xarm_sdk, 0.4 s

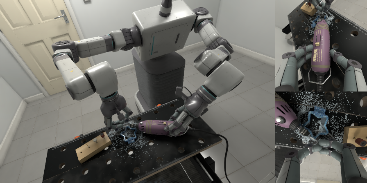R 616 -451 20, 1 0 -100, 21 -98 0, 0, tips 0 -7 129, 12 3 130, -12 2 130. L 717 -284 35, -10 -73 -68, -78 48 -40, 42, tips 0 30 145, 12 -28 146, -12 -30 146. Camera 988 -438 466, -76 17 -63, 34 93 -16
right.set_servo_cartesian([616.0, -451.1, 20.0, 179.8, -0.3, 12.4])
right.set_gripper_position(0)
right.move_thumb(0.0, -6.6, 129.1)
right.move_index(11.5, 2.7, 130.3)
right.move_middle(-11.5, 1.8, 130.0)
left.set_servo_cartesian([716.8, -284.1, 34.8, -149.5, -38.0, -141.7])
left.set_gripper_position(284)
left.move_thumb(0.0, 30.4, 145.1)
left.move_index(11.5, -27.7, 146.4)
left.move_middle(-11.5, -29.8, 146.4)

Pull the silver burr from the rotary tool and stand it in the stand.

right.set_servo_cartesian([617.2, -448.8, 20.9, 179.1, 0.5, 8.9])
right.move_thumb(0.0, -4.1, 127.7)
right.move_index(11.5, 0.1, 128.8)
right.move_middle(-11.5, -0.5, 128.9)
left.set_servo_cartesian([716.6, -284.1, 34.8, -149.5, -38.0, -141.7])
left.set_gripper_position(183)
left.move_thumb(0.0, 8.5, 138.6)
left.move_index(11.5, -11.5, 142.0)
left.move_middle(-11.5, -12.5, 141.8)
